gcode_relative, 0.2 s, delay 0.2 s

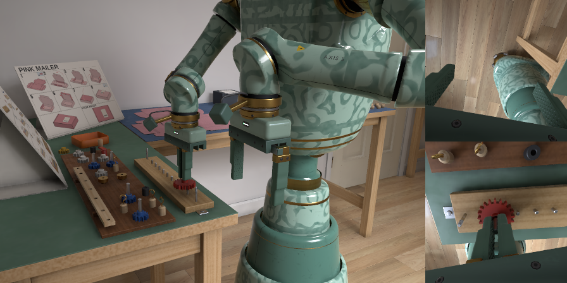R 341 -17 69, 1 -1 -100, 17 -98 1, 7. L 344 286 154, 0 0 -100, 0 -100 0, 110. Base. Camera 694 790 403, -45 -85 -28, -88 47 1

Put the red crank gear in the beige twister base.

T1 G91 G1 X0.7 Y-0.2 Z-0.1 A0.0 B0.0 C0.0 S0.0
